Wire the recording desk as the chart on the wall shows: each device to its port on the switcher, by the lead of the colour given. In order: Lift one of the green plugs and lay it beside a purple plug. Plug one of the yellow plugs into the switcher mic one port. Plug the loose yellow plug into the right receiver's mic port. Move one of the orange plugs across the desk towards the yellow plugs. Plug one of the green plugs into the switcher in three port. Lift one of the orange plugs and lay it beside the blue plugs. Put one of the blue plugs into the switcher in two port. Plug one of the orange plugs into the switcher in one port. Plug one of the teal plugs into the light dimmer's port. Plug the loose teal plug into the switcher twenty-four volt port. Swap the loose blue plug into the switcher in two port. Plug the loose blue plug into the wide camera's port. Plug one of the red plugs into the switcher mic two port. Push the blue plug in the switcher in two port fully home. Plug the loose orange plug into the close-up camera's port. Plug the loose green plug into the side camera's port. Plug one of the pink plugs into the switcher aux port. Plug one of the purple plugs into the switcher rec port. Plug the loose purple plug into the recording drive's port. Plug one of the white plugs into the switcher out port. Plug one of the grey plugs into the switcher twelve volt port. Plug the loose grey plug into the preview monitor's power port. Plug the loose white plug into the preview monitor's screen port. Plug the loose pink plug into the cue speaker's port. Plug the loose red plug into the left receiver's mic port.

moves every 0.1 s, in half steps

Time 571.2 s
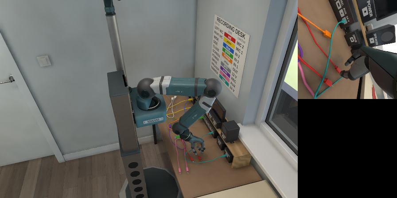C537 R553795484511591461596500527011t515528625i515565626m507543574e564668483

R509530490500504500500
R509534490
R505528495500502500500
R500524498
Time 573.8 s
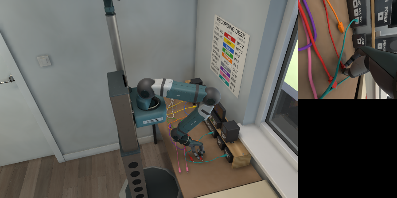C537 R555803482525581448590500543001t515535625i516557627m507544566e564682484

R501508506476478488500
R499508506474478488500
R499508504475480486500i501492498
R499508504475482484500
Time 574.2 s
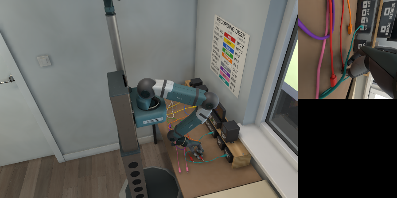C537 R556803483541568439583500556001t515535625i516557627m507544566e563691487

R499508504480486487500
hold
hold
hold
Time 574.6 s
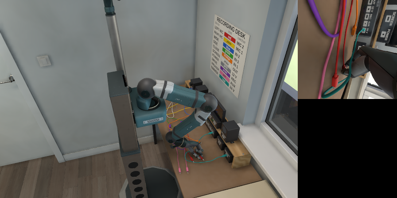C537 R556804483547562437581500559001t514535625i516557627m507544566e562697488

Rt502514496i502488496
Rt503520493i503482493
Rt504522492i504479492m500500498
hold
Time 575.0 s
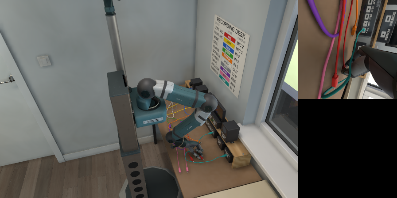C537 R556804483547562437581500559000t514536625i516557627m507544565e562697488

Rt504521492m500500497
Ri504479491
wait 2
R502478500499500504500
R506452499502500511500
